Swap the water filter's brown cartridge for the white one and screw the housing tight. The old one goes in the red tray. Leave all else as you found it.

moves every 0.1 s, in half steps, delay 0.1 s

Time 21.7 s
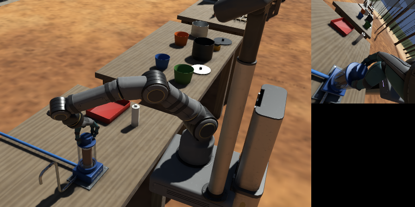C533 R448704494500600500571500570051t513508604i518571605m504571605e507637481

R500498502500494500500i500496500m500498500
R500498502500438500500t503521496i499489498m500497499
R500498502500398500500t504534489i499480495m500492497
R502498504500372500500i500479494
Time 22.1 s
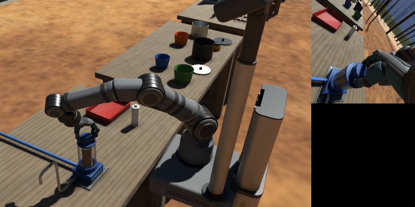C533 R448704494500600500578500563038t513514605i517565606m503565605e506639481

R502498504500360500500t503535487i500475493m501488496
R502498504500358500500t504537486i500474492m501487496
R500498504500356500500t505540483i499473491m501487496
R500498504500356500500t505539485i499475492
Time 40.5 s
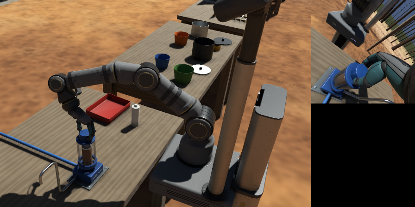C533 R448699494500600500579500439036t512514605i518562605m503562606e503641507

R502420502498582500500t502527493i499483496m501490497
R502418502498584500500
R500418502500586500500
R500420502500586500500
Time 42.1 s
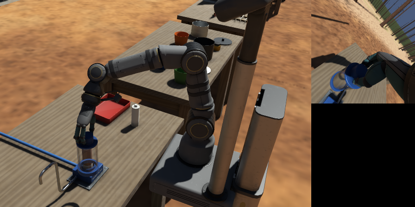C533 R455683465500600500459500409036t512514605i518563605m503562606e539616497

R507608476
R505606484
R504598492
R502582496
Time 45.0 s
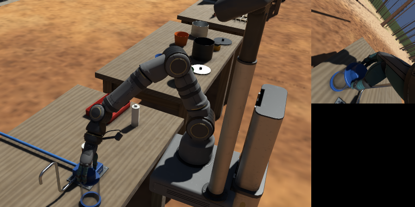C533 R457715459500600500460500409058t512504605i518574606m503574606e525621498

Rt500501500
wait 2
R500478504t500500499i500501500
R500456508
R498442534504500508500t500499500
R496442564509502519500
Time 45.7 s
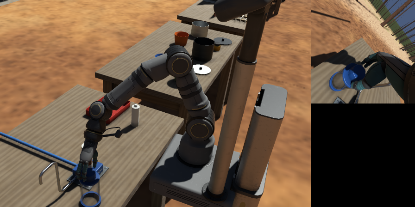C533 R457712459500600500459500409058t513504604i518575606m503574606e527621498

R495454594513502527500
R494470610514502531500
R493482618514500533500
R493490616514500531500
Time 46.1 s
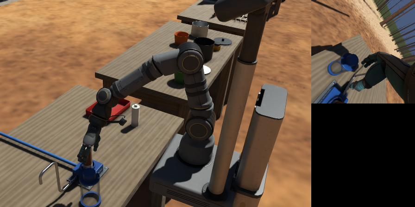C533 R455705474485599507459500409059t512503605i518575606m503574606e536617499

R494492600513502527500
R495496580511502523500
R497496550
hold
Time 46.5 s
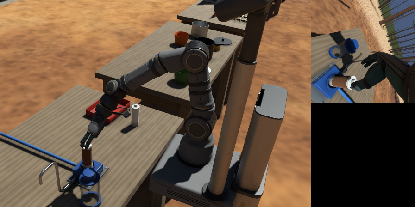C533 R454703490470595513458499409059t512503605i518575606m503574606e541616499

R499500510502500502500
R500500504
hold
hold
R494518504t500501500i500501500
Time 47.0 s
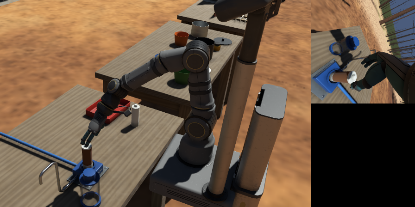C533 R454703492469594514458500409059t512503605i518575606m503574606e542616500

R488538507t501510500i499494500m501496499
R479558511t500501500i500499500m500498500
R477566513t500504500i500498500
R477566511t501516498i500490499m500493499
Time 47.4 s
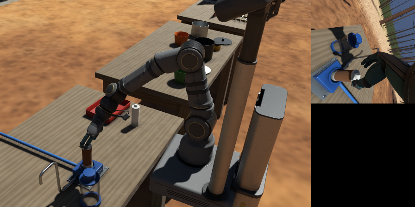C533 R452709493469594514458500409052t513508605i518572606m503572605e538617501

R481558509t500504500i500495500m500495500
R488538507t500507500i500491500m500490500
R494520504t499497500i500495500m500495500
Ri500495500m500495500
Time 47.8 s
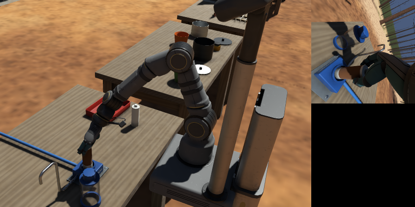C533 R449718494469594514458500409038t513515605i518565606m503565605e529620505

Rt500501500i500497500m500497500
Rt501517497i500490498m500495499
R500500502t503532491i499481494m500491497
Rt504539485i499475491m501488496
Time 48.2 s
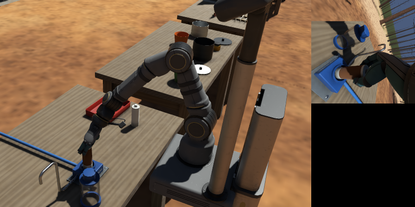C533 R449719494469594514458500409032t513516604i518561605m503560605e529620506

Rt504536485m501489496
Rt504537484i499473490m501487495
Rt504534487i499475491m500488496
R500488502t503528490i500479494m500490497
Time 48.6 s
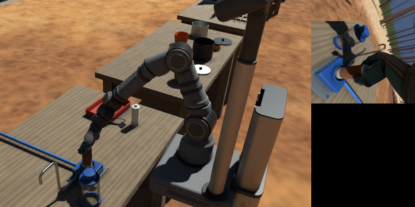C533 R449719494469594514458500409030t513518604i515561605m503560605e529621506

R500464502t502524493i502483496m501492498
R499444512500502500500t501518495i502487497m501495498
R502438532500508500500t500513497i501490498m501496499
R504448564500518500500t500509498i500492498m500497499
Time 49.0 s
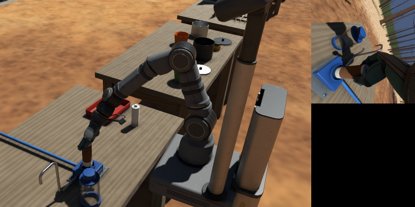C533 R449713495469594515458500409031t513517604i518561605m503560605e531619504

R506468599500528500500
R507484625500534500500t501515497i499488498m500495499
R508496639500538500500t502523494i499484496m501493498
R508502643500540500500t502530491i499479494m501490497
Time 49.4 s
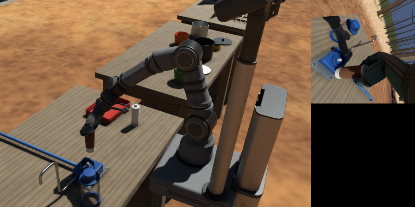C533 R449708510471594519445500417032t513516604i518561605m503560605e535618504

R508506643500542500500
R508506645500542500500t502528491
R510506645502540500500t503526492i499482495m500492497
R510506645502540500500t503523494i499484496m500493498
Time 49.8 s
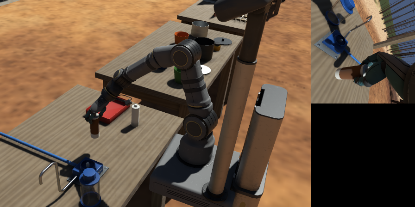C533 R451709534476594525427500432031t512517604i518560605m504559605e534619509

R510506645502540500500t502521494i499486496m500494498
R508506645500542500500t502519496i499487497e472522534
R508506645500542500500t501517496i499488497m500495499
R508506645500540500500t501516497
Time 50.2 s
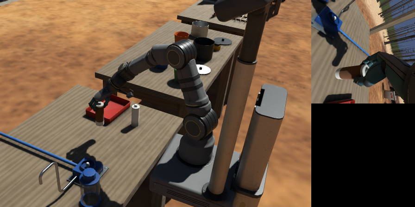C533 R452710558483594529413500450031t512517605i518561606m503559605e531622515

R508506645502540500500t501515497i500489498m501496499
R508506645502540500500
R508506645502540500500
R508508645502540500500
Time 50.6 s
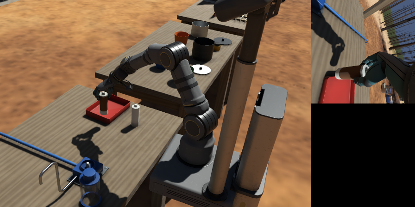C533 R454712582490594533404500471032t512516605i518561606m504559605e526627522

R508510643502540500500
R509518629502538500500
R506532601500530502500
R502536566500520502500
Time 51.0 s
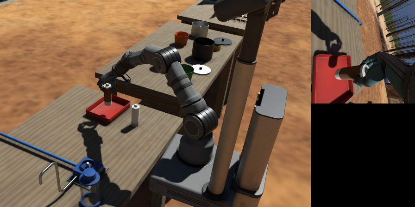C533 R455714604498594534400501493032t512516605i518561606m504560605e520636531

R502526536
hold
hold
hold
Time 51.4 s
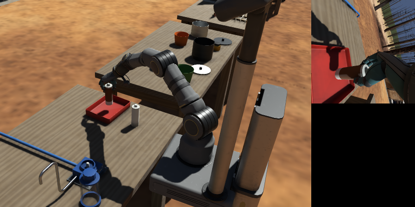C533 R455718610499594534400500499032t512516605i518561606m504560605e518642536

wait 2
Rt502515497i499489497
R500498498
hold
Rt502517496i499488497
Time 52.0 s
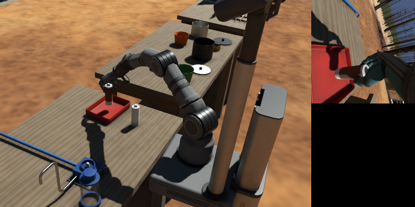C533 R456718610499594534400500499032t513516605i518561606m504559605e518642536

Rt502519496i499487497m500495499
Rt502520495m500494498
Ri499486496
hold
R500508502
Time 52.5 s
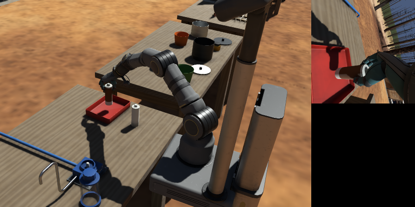C533 R455718610499594534400500499031t513516605i518561606m503559605e518642535

R498524504496500498500
R496538508492500496500
R496544508490500495500t502521494i499485496
R498540508
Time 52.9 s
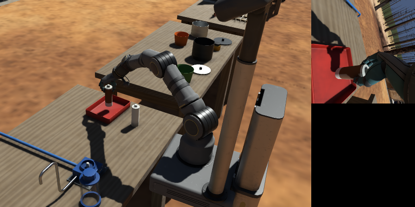C533 R455721611500595533400501499031t513516605i518561605m503559605e517644537

R498532504496500498500
R500522502t501511498i500492498m500497499
R500512500t500500501i501500500m500499500
Rt500499500i500501500m500501500
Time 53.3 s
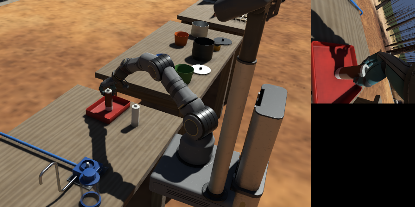C533 R455727612502596530400502499031t513516604i518561605m503559605e516649539

Rt500499500i500502500m500502500
Rt500499500i499502500m500503500
Rt500498500i500503500m500503500
Rt500492500i500508500m500509500
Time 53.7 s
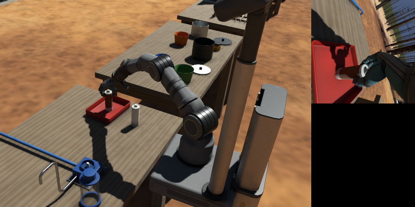C533 R455728612502595530400503499036t513514605i518563605m503561605e516649539

Rt500491500i500510500m500512500
Rm500510500
Rt500497500
hold
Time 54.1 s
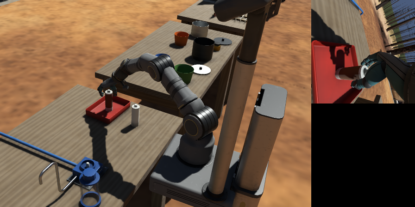C533 R455728612502595530400503499054t513506605i518572606m503572605e516649539

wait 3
R498474492t500498500i500502500m500502500
R503448480
R520428461500498500500e516436457
R543426442500494500500e533416446
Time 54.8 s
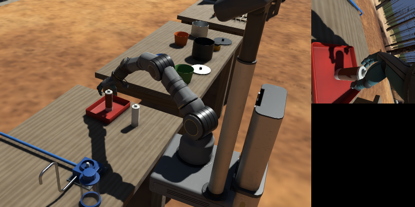C533 R455725611502595530400502499058t513504605i518575605m503575605e516647538

R572444426500492502500e553408443
R593466415500488502500
R607486410500488502500
R611494408500486502500
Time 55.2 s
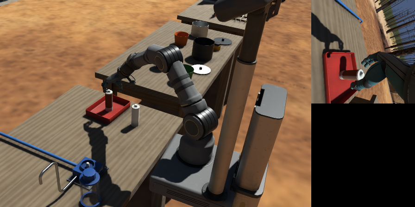C533 R464715600500595530400501495059t513503605i518575605m503575605e524633529

R613498410502486502500
R609500412502486502500
R597502423500488500500
R578502438500490500500
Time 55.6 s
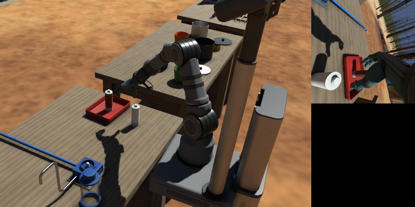C533 R482714586496595532401500488059t513503605i518575605m503575605e537622520

R548502461
hold
R508500492
hold
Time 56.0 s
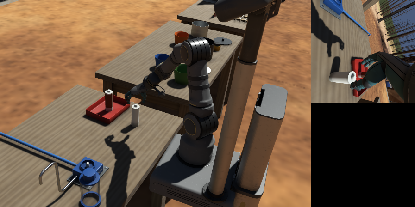C533 R492714578494595532401500483059t513503605i518575605m503575605e543619515

hold
hold
R498520508t500503500i500497500m500497500
R497540514t500508500i500494500
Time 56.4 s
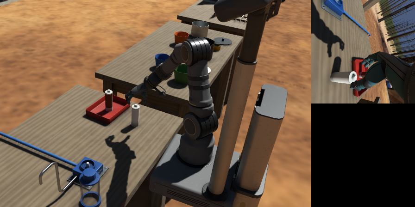C533 R493714577494595531401500483059t513503605i518575605m503575605e543618515

R497558520t499500500i500499500m500498500
R497566524t499504500i500497500m500496500
R495566522t500507500i500493500m500491500
R495558520t500509500i500489500m500488500
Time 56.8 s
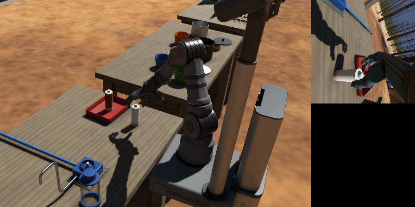C533 R492723581495595531401500483052t513507605i518571605m503572605e539621521

R497540514t500509500i500489500m500489500
Rt500505500i500495500m500494500
Rt500504500m500499500
R500504502t501514497i499491498m500496499
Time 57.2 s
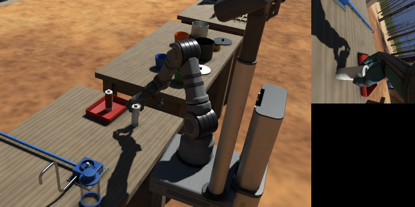C533 R492729583495595531401500483034t513515605i518562606m503561606e536625527

Rt503528491i499481495m501491497
Rt504536485i499475491m501487495
Rt503532488i499477493m501488496
Rt503531489m500487496
